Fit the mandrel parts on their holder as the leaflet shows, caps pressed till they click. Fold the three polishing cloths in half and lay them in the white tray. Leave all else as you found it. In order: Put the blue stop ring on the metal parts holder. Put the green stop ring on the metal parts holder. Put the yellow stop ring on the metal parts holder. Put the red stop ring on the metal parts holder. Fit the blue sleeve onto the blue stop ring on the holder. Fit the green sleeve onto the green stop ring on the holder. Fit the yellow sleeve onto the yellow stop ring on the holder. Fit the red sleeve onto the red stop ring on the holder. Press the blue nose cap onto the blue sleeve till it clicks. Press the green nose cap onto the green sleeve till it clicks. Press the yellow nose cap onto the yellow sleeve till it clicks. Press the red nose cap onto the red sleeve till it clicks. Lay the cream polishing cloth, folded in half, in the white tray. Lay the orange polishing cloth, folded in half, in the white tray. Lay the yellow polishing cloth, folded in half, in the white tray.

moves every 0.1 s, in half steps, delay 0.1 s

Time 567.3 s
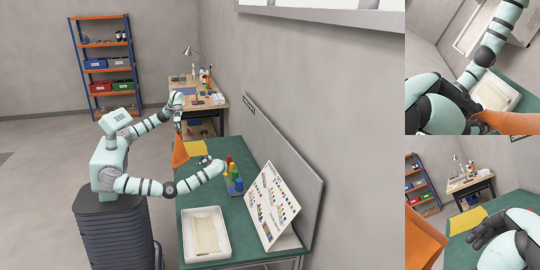C527 R486715590416541536540500592039t513514604i518564605m504565605e448716526 L456672610511599498498503600000t513468605i520461604m504461606e422676679

R490494511500490500500e500480532 L480500502501516496500
R488496511500492500500e502482532 L480500502503516497500
R488496511498492499500 L483498501503516497500
R491498510498492499500 L487498502501514498500
R492498506 L489498501501510498500
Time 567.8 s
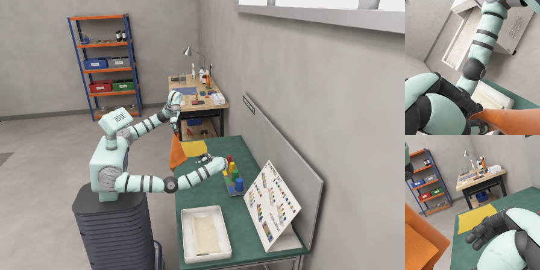C527 R484714594413541529531500595039t513514604i518564605m504565605e449713534 L452673611514599498514500599000t513468605i520461604m504461606e422677680

R492496504500498500500 L492496499501506498500
L494496498
R494496498501498498500
L496498499
hold
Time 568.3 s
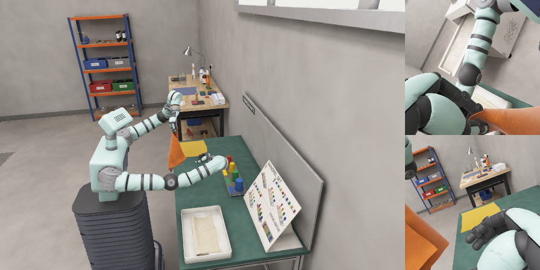C527 R484714595413541526528500596039t513514604i518564605m504565605e449711536 L451673611514599497519500598000t512468605i520461604m504461606e422677680

hold
hold
hold
hold
hold
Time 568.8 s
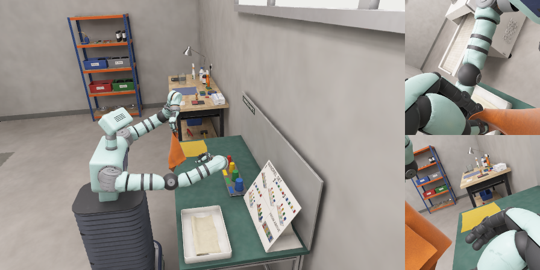C527 R484714595413541526528500596039t513514604i518564605m504565605e449711536 L451673612514599497519500598000t512468605i520461604m504461606e422677680

hold
hold
hold
hold
hold
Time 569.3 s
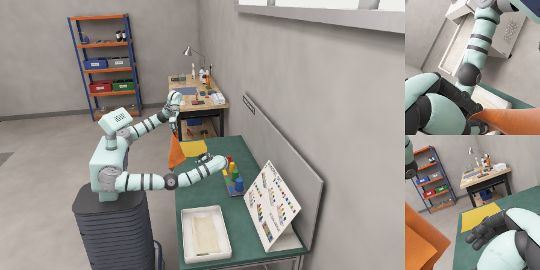C527 R484714595413541526528500596039t513514604i518564605m504565605e449711536 L451673612514599497519500598000t512468605i520461604m504461606e422677680

hold
hold
R492496498 L499498497
hold
R495498496
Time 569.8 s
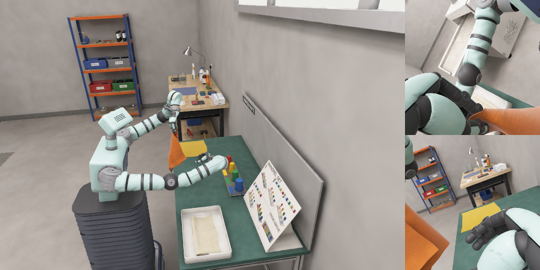C527 R484714595413541526528500596039t513514604i518564605m504565605e449711536 L451673611514599497519500598000t512468605i520461604m504461606e422677680

L496496499
hold
hold
hold
hold
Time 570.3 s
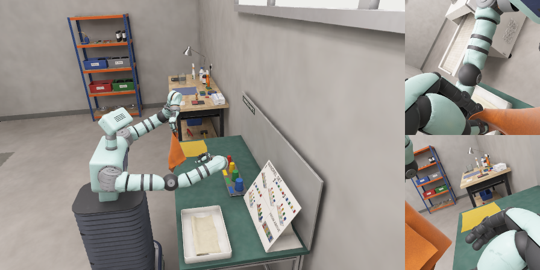C527 R484714594413541526528500596039t513514604i518564605m504565605e449711535 L451673611514599497519500598000t512468605i520461604m504461606e422677680

hold
hold
hold
hold
hold
R491496501t500502500i500498500m500498500
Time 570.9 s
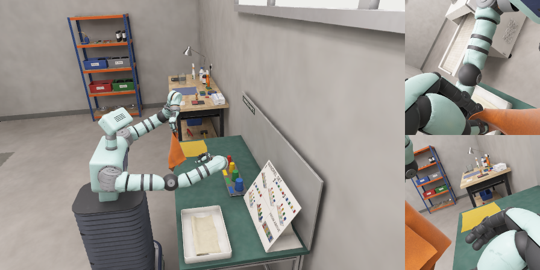C527 R484714594413541526528500596039t513514604i518564605m504565605e449711535 L451673611514599497519500598000t512468605i520461604m504461606e422677680

R488496505t500504500i500497500m500499500
R485498508500498500500t500502500i500498500m500498500
R481498513501498498500t500504500i500497500
R478498516501498498500t500500501i500501500
R476496515499496497500i500501500
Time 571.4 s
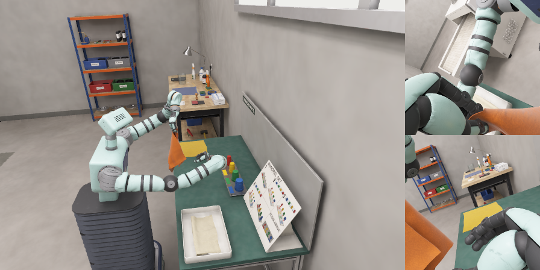C527 R481714597413542525527500596034t513516604i517562605m504563605e448714535 L451673611514599497519500598000t512468605i520461604m504461606e422677680

R476498515499496497500t500499500
R478498516501496498500
R478498516501496498500
R475498517499496497500
R474500515499494497500
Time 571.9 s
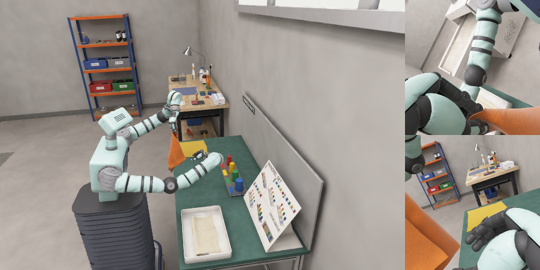C527 R476715602413544521524500597034t513516605i518563605m504563605e447717537 L451673611514599497519500598000t512468605i520461604m504461606e422677680

R474500510501492498500
R474502508500488500500
R475502507500486500500
R475504505502484501500
R476504503501484503500
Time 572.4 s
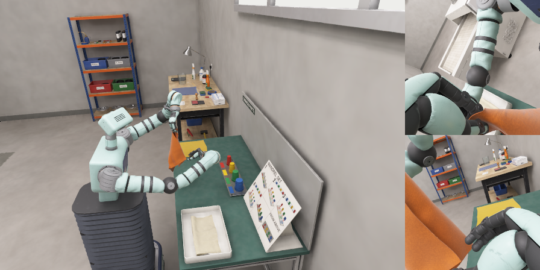C527 R470716605412545513515500599034t513516604i518563605m504563605e446719539 L451673611514599497519500598000t512468605i520461604m504461606e422677680

R477504501499484502500
R477506501500484500500
R477504501500484500500e494498525
R479502500500486500500e493502527
R483502501500490500500e491506529
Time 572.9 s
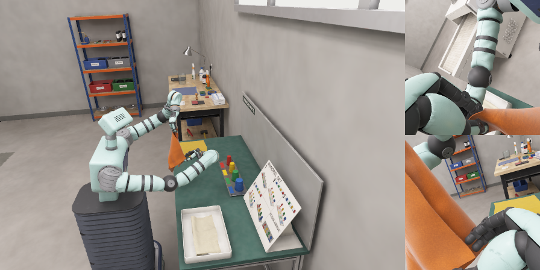C527 R464718605410544500499500600034t513516604i518563605m504563605e446718543 L451673611514599497519500598000t512468605i520461604m504461606e422677680

R489502501e488506530
Re491500520
R494500498
hold
hold
